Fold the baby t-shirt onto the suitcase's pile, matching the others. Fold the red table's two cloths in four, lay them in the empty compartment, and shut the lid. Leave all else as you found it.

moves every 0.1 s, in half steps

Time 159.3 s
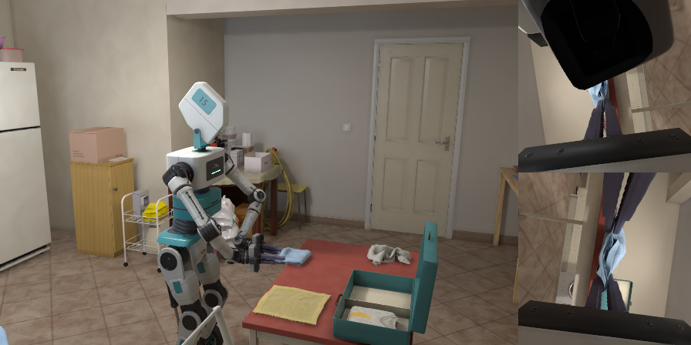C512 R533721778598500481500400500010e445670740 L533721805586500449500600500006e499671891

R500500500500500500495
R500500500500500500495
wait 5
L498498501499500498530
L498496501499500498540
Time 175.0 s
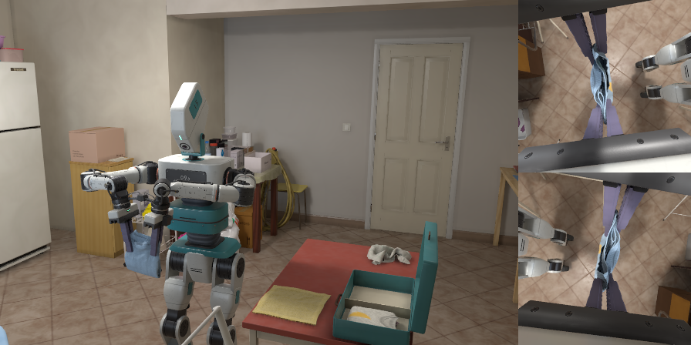C512 R375668673516598494464500407009e318613737 L399668663484599506537500593008e484611674

B550500500
B557500499
B560500499
B560500499
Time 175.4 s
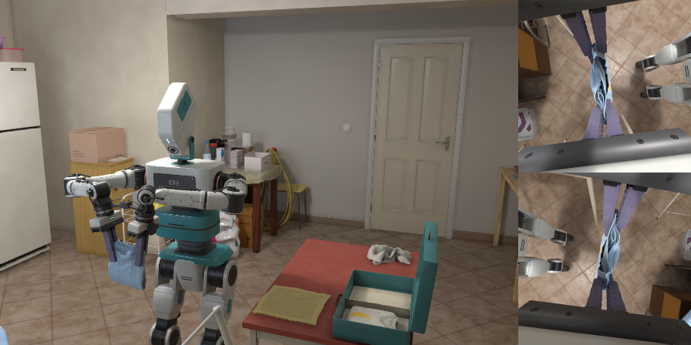C512 R367668652517598494464500407009e310613715 L391668642484599506537500593008e475611652

B557500499
B551500499
L501498502500498500500 B541500500
B529500500
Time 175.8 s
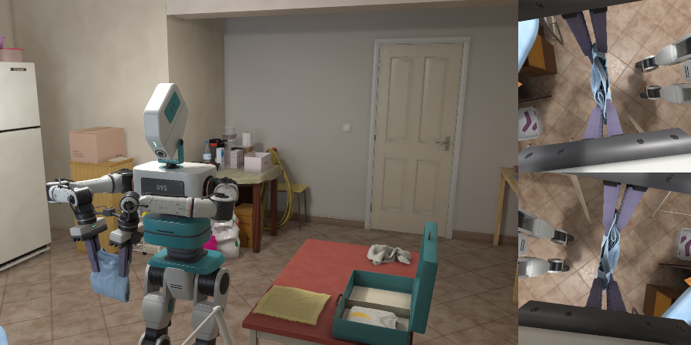C512 R358669629517598494464501407009e302613694 L382669619484599507536499593008e467611630

B516500500
hold
hold
R501498502
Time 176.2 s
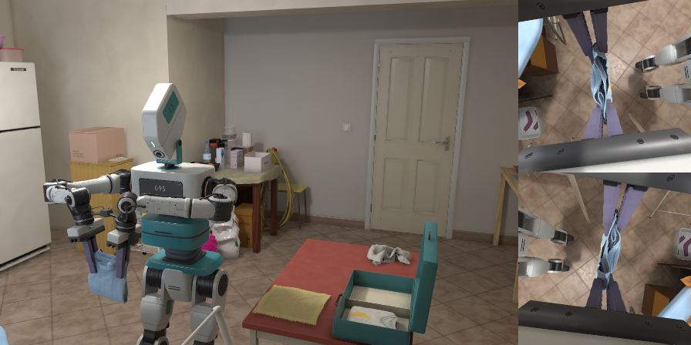C512 R357668627517598494464500407009e300613690 L381668617484599506536500593008e466611627

hold
hold
hold
hold
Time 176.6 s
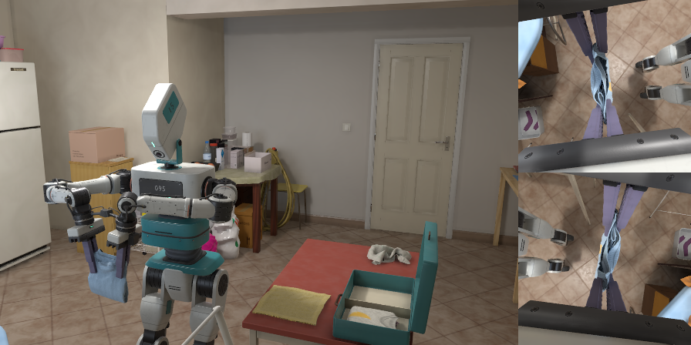C512 R357668627517598494464500407009e300613690 L381668618484599506536500593008e466611627

hold
B500500503
B502500509
B505500517
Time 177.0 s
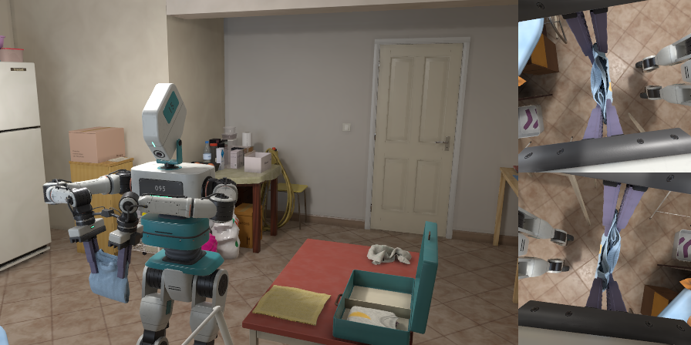C512 R358668626517598494465500406009e301613688 L383668617484599506535500594008e467611627

B507500525
B509500533
R502500499 L503500501 B511501540
B513501547
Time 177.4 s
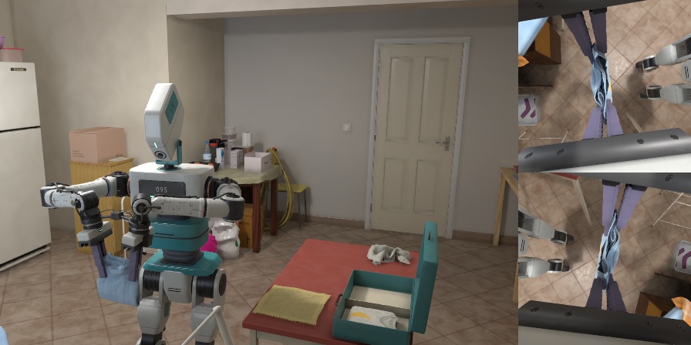C512 R370668616517598496476500403009e305613674 L396668610483599504524500597008e476611629

B514501554
B516501560
L502500499 B517501565
R502500499 L502500499 B518501570
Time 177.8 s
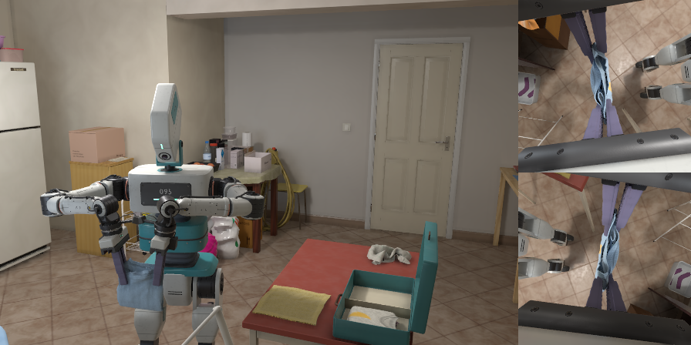C512 R392669603518598500495501400009e317613648 L419668602483599501505500600008e493611636

B519501573
R503500501500498500500 B521501576
B521501579
B521502581
